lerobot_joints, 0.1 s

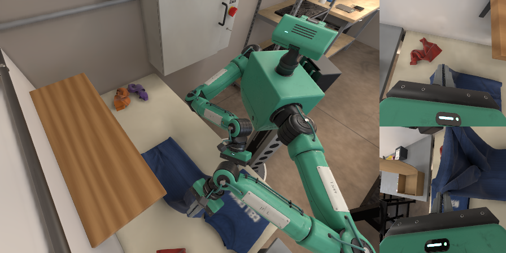R joints 67 -21 -72 98 48 -83 70, 345 361 1073, 15 63 -76, 63 -65 -42, 5. L joints 93 83 -86 127 59 -84 73, 530 467 1075, 53 30 -80, 48 -87 0, 4. Torso joints 643. Base. Camera 593 582 1776, -13 -57 -81, -99 16 5
{"right_j1.pos": 66.9, "right_j2.pos": -21.1, "right_j3.pos": -71.6, "right_j4.pos": 98.3, "right_j5.pos": 48.3, "right_j6.pos": -83.3, "right_j7.pos": 69.8, "right_grip.pos": 5, "left_j1.pos": 93.2, "left_j2.pos": 82.9, "left_j3.pos": -86.3, "left_j4.pos": 126.9, "left_j5.pos": 58.7, "left_j6.pos": -84.4, "left_j7.pos": 73.2, "left_grip.pos": 4, "t1.pos": 642.9, "forward.pos": 0.0, "left.pos": 0.0, "turn_left.pos": 0.0}

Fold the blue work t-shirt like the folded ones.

{"right_j1.pos": 66.8, "right_j2.pos": -17.8, "right_j3.pos": -70.1, "right_j4.pos": 101.3, "right_j5.pos": 49.7, "right_j6.pos": -84.1, "right_j7.pos": 68.9, "right_grip.pos": 6, "left_j1.pos": 93.0, "left_j2.pos": 78.6, "left_j3.pos": -85.8, "left_j4.pos": 126.5, "left_j5.pos": 57.9, "left_j6.pos": -86.8, "left_j7.pos": 76.3, "left_grip.pos": 0, "t1.pos": 642.9, "forward.pos": -0.1, "left.pos": 0.1, "turn_left.pos": 0.0}
